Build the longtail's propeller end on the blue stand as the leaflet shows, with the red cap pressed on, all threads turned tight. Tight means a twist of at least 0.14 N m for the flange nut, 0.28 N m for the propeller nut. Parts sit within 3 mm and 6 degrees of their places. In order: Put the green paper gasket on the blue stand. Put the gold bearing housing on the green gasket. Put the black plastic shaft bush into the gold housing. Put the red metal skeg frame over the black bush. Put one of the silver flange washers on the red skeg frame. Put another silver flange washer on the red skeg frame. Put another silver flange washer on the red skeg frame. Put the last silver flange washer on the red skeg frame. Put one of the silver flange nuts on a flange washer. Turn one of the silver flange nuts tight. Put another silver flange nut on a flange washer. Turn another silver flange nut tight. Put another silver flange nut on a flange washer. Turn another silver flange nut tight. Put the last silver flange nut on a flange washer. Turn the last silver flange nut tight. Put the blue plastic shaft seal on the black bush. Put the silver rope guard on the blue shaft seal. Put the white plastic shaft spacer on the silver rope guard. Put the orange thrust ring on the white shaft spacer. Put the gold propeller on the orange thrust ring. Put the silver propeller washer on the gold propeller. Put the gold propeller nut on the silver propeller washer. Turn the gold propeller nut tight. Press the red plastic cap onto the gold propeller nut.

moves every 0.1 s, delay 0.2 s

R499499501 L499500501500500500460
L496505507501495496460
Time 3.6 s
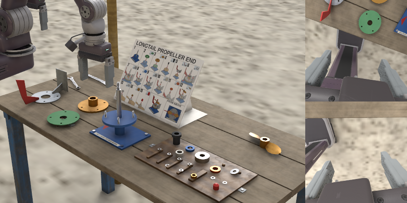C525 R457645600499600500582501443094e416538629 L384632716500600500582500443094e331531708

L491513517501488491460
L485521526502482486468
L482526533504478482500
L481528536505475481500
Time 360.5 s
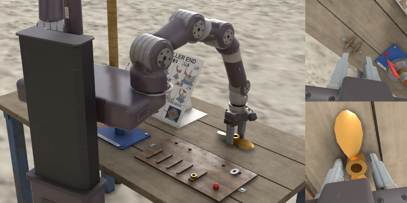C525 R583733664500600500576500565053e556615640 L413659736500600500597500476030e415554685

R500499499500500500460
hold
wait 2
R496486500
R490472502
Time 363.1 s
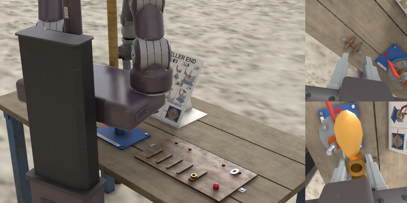C525 R475672688501600501571498570036e487564641 L413659737500600500597500476030e415554685

hold
hold
hold
hold
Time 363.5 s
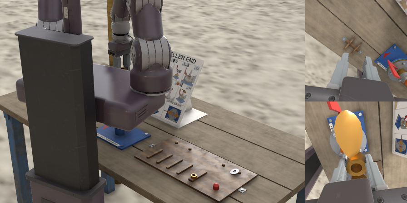C525 R473671688501600501571499570036e486563640 L413659736500600500597500476030e415554685

R496498492500499500500
R493499486500498500500
R491499483500498500500
R492501483500498500500
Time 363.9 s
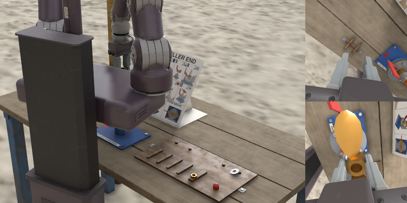C525 R472671687501600501570499571036e485563639 L413659737500600500597500476030e415554685

R496507489
R499514496500499500500
R500520498
R500521499
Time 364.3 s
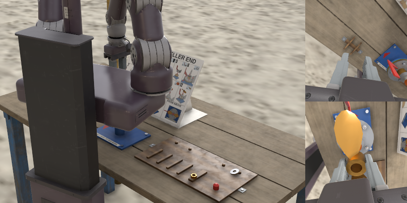C525 R469674681501600501569499573036e483564639 L413659736500600500597500476030e415554685

R501518499
R501512498
R501505498
hold
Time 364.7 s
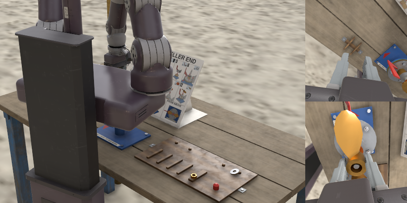C525 R469683682501600501568499573036e482568642 L413659737500600500597500476030e415554685

hold
hold
R500501498501500500500
R500499498502500501500
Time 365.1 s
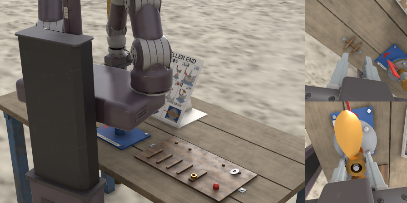C525 R469683682501600501568499573036e482568642 L413659736500600500597500476030e415554686

hold
R501499497
hold
hold
